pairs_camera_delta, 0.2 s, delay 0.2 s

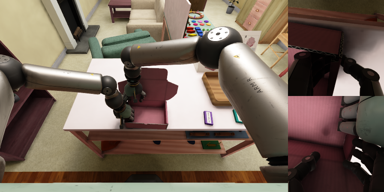R -58 30 720, -4 63 78, -97 16 -18, 63, tips 0 -41 145, 23 39 147, 0 40 147, -23 19 144. L -99 129 733, 12 49 86, -99 8 9, 5, tips 0 13 144, 23 -9 145, 0 -10 146, -23 -12 147. Base. Head 0 52. Camera 1483, 0 -62 -79

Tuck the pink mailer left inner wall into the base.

R: position x=-2 y=+0 z=-1 rotation rx=+0.0 ry=+1.1 rz=+1.4 grip=+1 thumb thumb_x=+0 thumb_y=+0 thumb_z=+0 index index_x=+0 index_y=+0 index_z=+0 middle middle_x=+0 middle_y=+0 middle_z=+0 ring ring_x=+0 ring_y=+19 ring_z=+2 | L: position x=-1 y=+1 z=+1 rotation rx=-0.1 ry=-0.2 rz=-0.2 grip=-5 thumb thumb_x=+0 thumb_y=-6 thumb_z=-2 index index_x=+0 index_y=+3 index_z=-1 middle middle_x=+0 middle_y=+4 middle_z=-1 ring ring_x=+0 ring_y=+9 ring_z=-3 | base forward=+0 left=+0 turn_left=+0.0 | head pan=-0.1 tilt=+0.0
